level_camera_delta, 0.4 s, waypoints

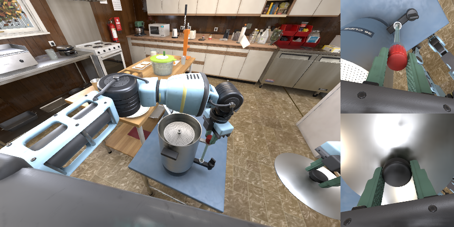R 488 404 142, 1 100 1, -1 1 -100, 39. L 171 399 293, -1 100 0, 28 1 -96, 28. Base. Head 11 42. Camera 727, 0 66 75, 100 0 0

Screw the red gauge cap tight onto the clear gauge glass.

R500500500500500500493 L499501497500477501510 B500500500 E498500
